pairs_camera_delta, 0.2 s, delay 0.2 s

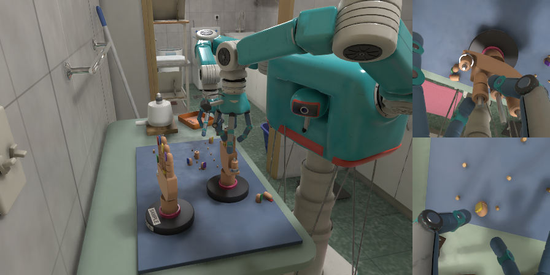R 18 -39 1175, 2 91 41, -96 -10 26, 35, tips 0 -24 123, 96 0 109, 0 24 123, -93 0 111. L 69 0 787, 1 91 41, -99 -6 14, 25, tips 0 19 123, 80 0 120, 0 -19 123, -81 0 120. Base. Camera 526, -1 -91 -41

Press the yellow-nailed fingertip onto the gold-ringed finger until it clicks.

R: position x=+0 y=+11 z=+4 rotation rx=+0.0 ry=-1.3 rz=-0.6 grip=-13 thumb thumb_x=+0 thumb_y=+4 thumb_z=-2 index index_x=+0 index_y=+0 index_z=+0 middle middle_x=+0 middle_y=-6 middle_z=-2 ring ring_x=-3 ring_y=+0 ring_z=-3 | L: position x=+0 y=-12 z=-7 rotation rx=-0.2 ry=+0.2 rz=+0.2 grip=+4 thumb thumb_x=+0 thumb_y=+2 thumb_z=+0 index index_x=+15 index_y=+0 index_z=-10 middle middle_x=+0 middle_y=-2 middle_z=+0 ring ring_x=-12 ring_y=+0 ring_z=-8 | base forward=+0 left=+0 turn_left=+0.0
